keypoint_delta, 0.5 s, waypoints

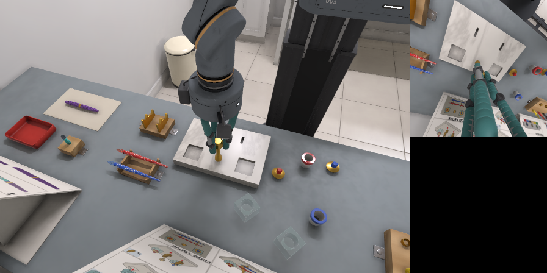R 1 473 332, 0 100 0, 65 0 76, 24. Camera 571, -5 80 60, 100 6 0

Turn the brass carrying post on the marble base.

R501499501493500540507500458
